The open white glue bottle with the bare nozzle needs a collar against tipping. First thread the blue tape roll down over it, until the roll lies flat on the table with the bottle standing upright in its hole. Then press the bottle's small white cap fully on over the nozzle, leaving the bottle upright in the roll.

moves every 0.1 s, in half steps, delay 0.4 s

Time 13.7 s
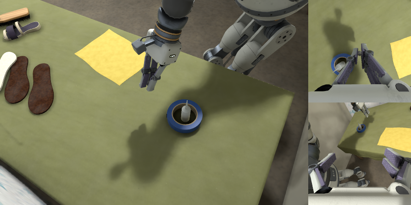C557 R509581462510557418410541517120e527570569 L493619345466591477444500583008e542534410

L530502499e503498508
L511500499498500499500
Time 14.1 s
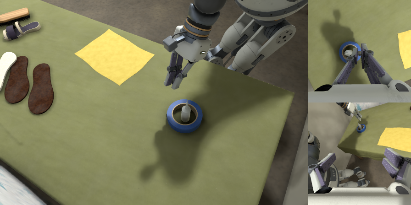C557 R509581462510557418410541517120e527570569 L507618345467592478442499582008e547528410

hold
hold
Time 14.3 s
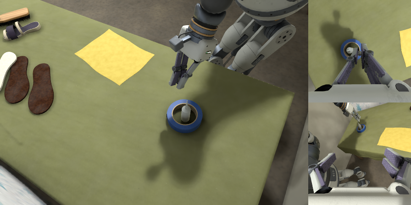C557 R509581462510557418410541517120e527570569 L509618345468592477442500582008e547528411

hold
L511502475
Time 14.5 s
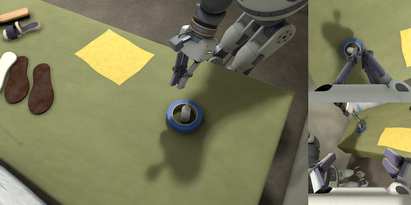C557 R509581462510557418410541517120e527570569 L509618345468592477442500582008e547529411

L522504453
L525512450
L519520463e492506464
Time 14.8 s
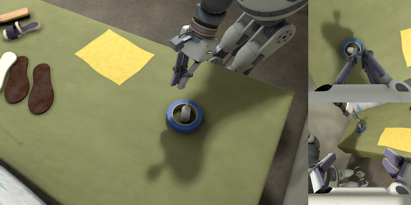C557 R509581462510557418410541517120e527570569 L509618345468592477442500582008e547528411

L510528480e480516480
L502534491e481518486
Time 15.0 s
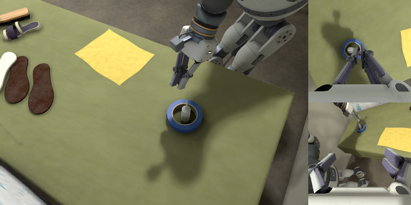C557 R509581462510557418410541517120e527570569 L511618342468592477442500582008e548528407

L500540500e486514485
L500538503e484518488
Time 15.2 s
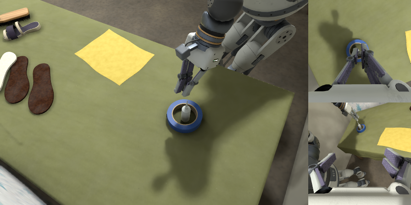C557 R509580462510557418410541517120e527570569 L513620337468592478443500582008e547528402

L500528500e483518495
L500520500e484516500
